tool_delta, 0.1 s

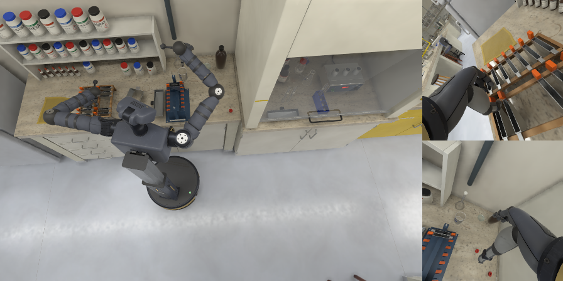R -176 1211 1029, 0 100 0, 18 0 98, 96, tips 15 -12 123, 21 106 124, 4 106 125, -13 107 122, -28 104 102. L -891 1550 871, 0 100 0, 100 0 7, 27, tips 15 -18 124, 15 -76 126, 7 -44 75, -10 -40 66, -21 -39 60. Base. Camera 1690, -1 93 36, 100 1 0

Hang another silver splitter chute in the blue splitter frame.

R500500500 L500500509500500500493t500496501i500506500m500500499r500500500l500500500 B500500500
